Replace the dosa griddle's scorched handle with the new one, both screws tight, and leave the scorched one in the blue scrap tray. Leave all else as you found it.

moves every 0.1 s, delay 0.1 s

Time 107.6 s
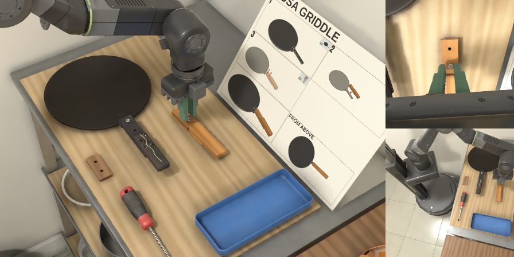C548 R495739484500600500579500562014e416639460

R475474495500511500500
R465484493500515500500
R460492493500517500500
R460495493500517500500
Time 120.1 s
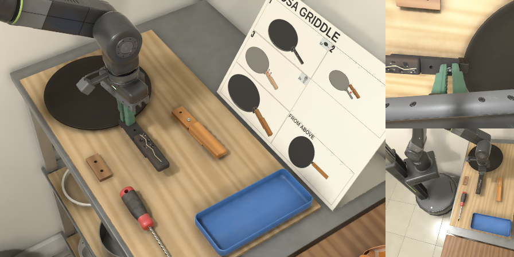C548 R462737477500600500432500574008e393620453

R499499499500445500500
R499499500500444500500
R499500500500444500500
R499500500500444500500
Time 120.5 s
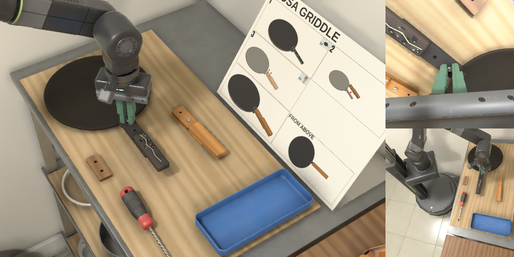C548 R462737477499600500400499509008e393620453

R499500499501444500500
R499500499501444500500
R499500499500444499500
R499500500500444499500
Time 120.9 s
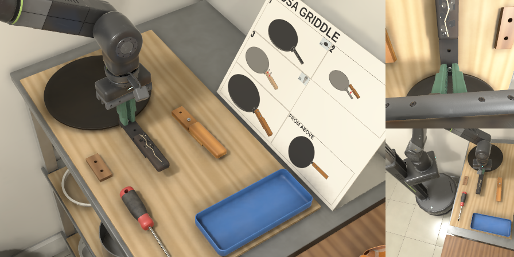C548 R461737477499600501426500433008e394620453

R499500500500444500500
R499500500500444500500
R499500500500444500500
R499500500500444500500
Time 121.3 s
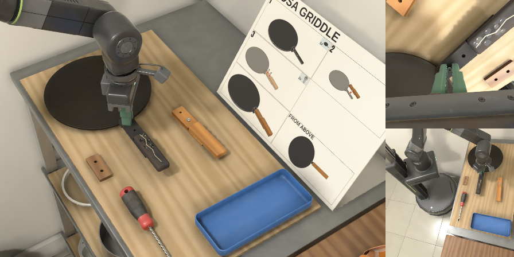C548 R461737477500600500499500400008e393620453

R499500500500444499500
R499500500500444499500
R499500500500444500500
R499500500500444500500
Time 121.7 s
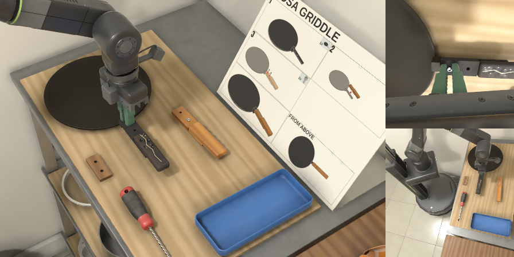C548 R461737477500600500573500431008e393620453

R499500500500444500500
R499500500501444500500
R499500500501444500500
R499500500500444500500
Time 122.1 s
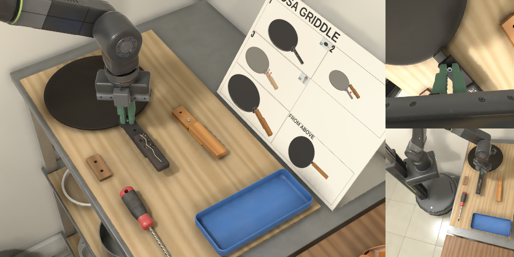C548 R462737477500600500600500507008e393620453

R499500500500444499500
R499500500500444499500
R499500500500444500500
R499500500500444500500
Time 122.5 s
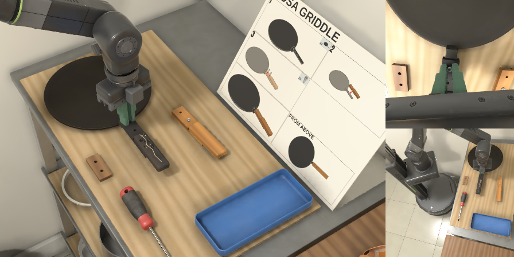C548 R462737477500600500563500578008e393620453

R499500500501444500500
R498500500501446500500
R498500500500459500500
R498500500500474500510
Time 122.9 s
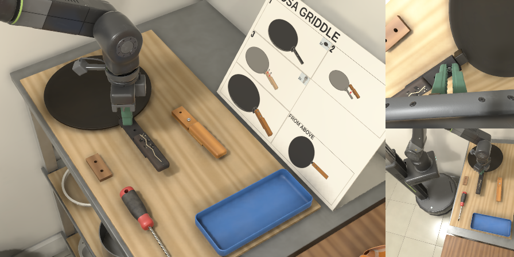C548 R462737477499600500486500599008e393620453

R499500500500487500506
hold
hold
hold
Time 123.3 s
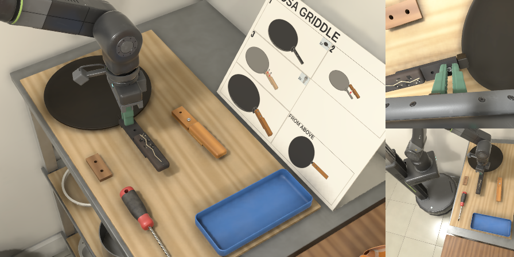C548 R462737477499600500462500593014e393620453

hold
R498499499500504500500
R498499499500523500500
R499499499500544499500
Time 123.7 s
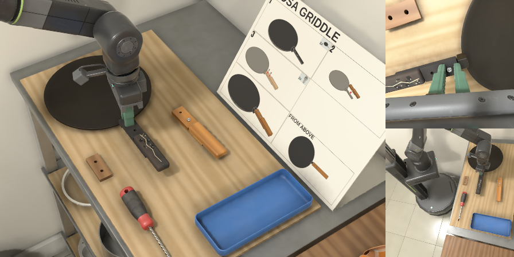C548 R461737477499600500465500594014e394620453

R499499500500554499500
R499499500500556500500
R499499500500556500500
R499499499500556500500
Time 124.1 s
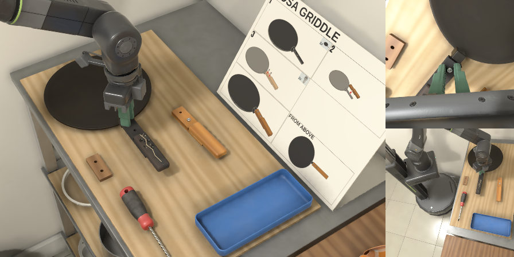C548 R461737477500600500544500590014e393620453

R499499500500556500500
R499499500500556500500
R499500500500556500500
R498499499500556500500
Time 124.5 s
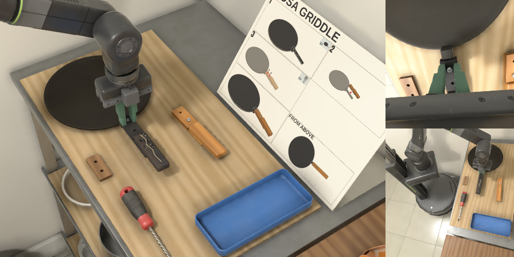C548 R462737477500600500592500538014e393620453

R498499499500556500500
R499499500500556500500
R499499500500556500500
R499499500500556500500
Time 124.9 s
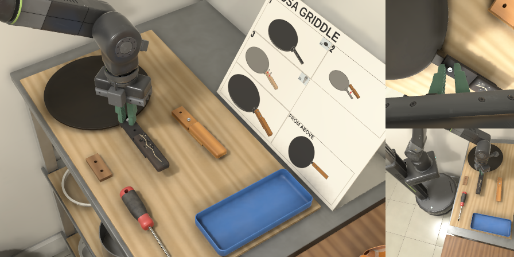C548 R461737477500600500591500458014e393620453

R499499499500556500500
R499500499500556500500
R499500500500556500500
R499499500500556500500
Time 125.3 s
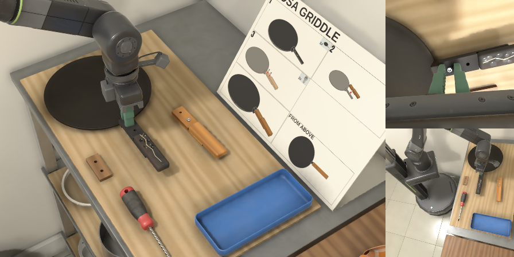C548 R462737477500600500531500405014e393620453

R499499500500555500500
R499499499500556500500
R498499499500556500500
R498499500500556500500
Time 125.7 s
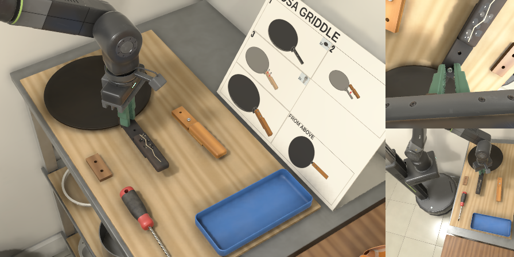C548 R462737477500600500451500413014e394620453

R499499500500556500500
R499499500500556500500
R499499499500556500500
R499499499500556499500
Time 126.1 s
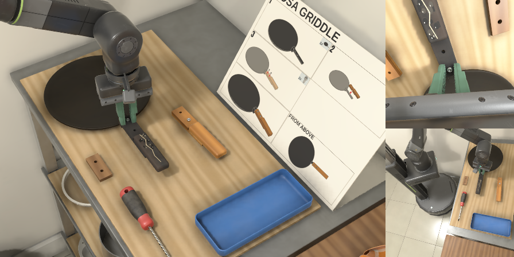C548 R462737477499600500403499477014e394620453

R499499500500556499500
R498499500500553500500
R499499500500541500500
R499500499500526500500
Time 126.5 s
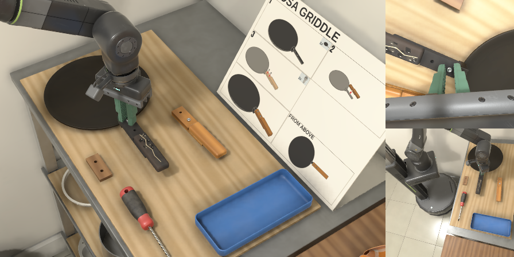C548 R461737477500600500416500554014e393620453

R499500500500513500500
hold
R499499500
R499499499500500500486
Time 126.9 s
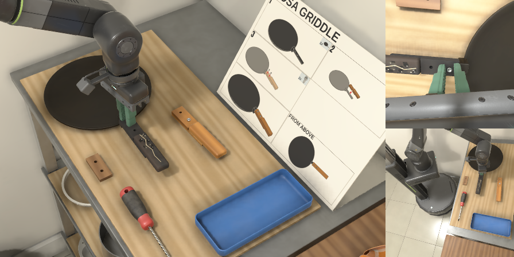C548 R462737477499600500432500574014e394620453

hold
hold
hold
hold
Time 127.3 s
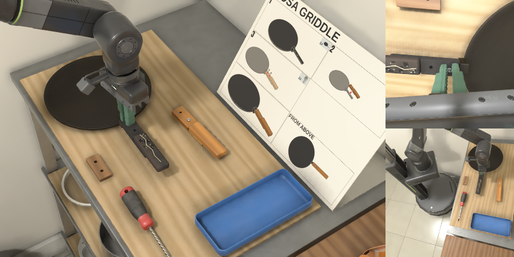C548 R462737477499600500432500574008e394620453

hold
R499499500500477499500
R499499500500454499500
R499499500500444500500
R499499500500444500500
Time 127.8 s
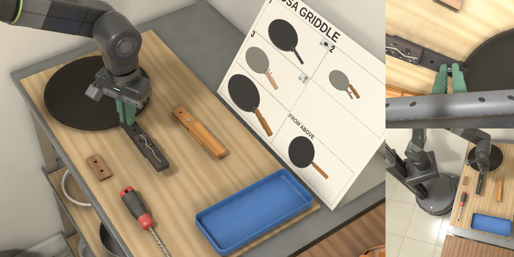C548 R462737477500600500408500539008e393620453

R499499500501444500500
R499499500501444500500
R499499500500444500500
R499499500500444499500
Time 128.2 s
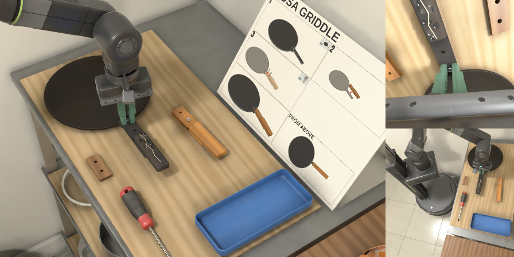C548 R462737477499600500409500459008e394620453

R499499500500444500500
R499499500500444500500
R499499500500444500500
R499499500501444500500
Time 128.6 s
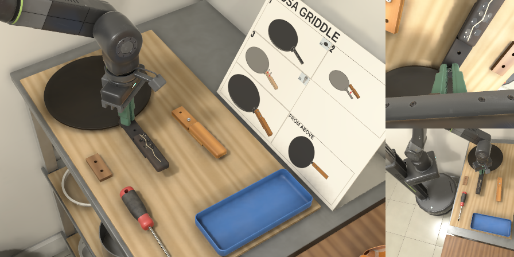C548 R462737477500600500479500402008e394620453

R499499500501444500500
R499499500500444499500
R499499500500444499500
R499499500500444500500
